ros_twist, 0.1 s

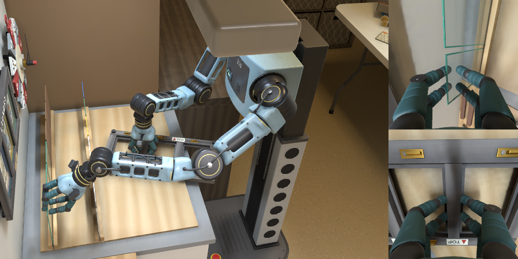R 435 -20 41, 0 0 -100, 95 -32 0, 19, tips 19 -17 131, 19 19 131, -19 19 131, -19 -17 131. L 765 264 148, 74 -1 -68, -68 1 -74, 7, tips 19 12 131, 19 -11 130, -19 -10 130, -19 13 130. Base. Camera 628 1214 1233, -22 -72 -65, -97 24 6

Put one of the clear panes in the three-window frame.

right_twist: {linear: {x: -0.019, y: -0.033, z: -0.001}, angular: {x: 0.00, y: -0.02, z: -0.72}}
right_gripper: {position: 0.005}
right_thumb: {thumb_x: 0.000, thumb_y: 0.000, thumb_z: 0.000}
right_index: {index_x: 0.000, index_y: 0.000, index_z: 0.000}
right_middle: {middle_x: 0.000, middle_y: 0.000, middle_z: 0.000}
right_ring: {ring_x: 0.000, ring_y: 0.000, ring_z: 0.000}
left_twist: {linear: {x: 0.000, y: 0.000, z: 0.000}, angular: {x: 0.00, y: 0.00, z: 0.00}}
left_gripper: {position: 0.000}
left_thumb: {thumb_x: 0.000, thumb_y: 0.000, thumb_z: 0.000}
left_index: {index_x: 0.000, index_y: 0.000, index_z: 0.000}
left_middle: {middle_x: 0.000, middle_y: 0.000, middle_z: 0.000}
left_ring: {ring_x: 0.000, ring_y: 0.000, ring_z: 0.000}
cmd_vel: {linear: {x: 0.000, y: 0.000}, angular: {z: 0.00}}
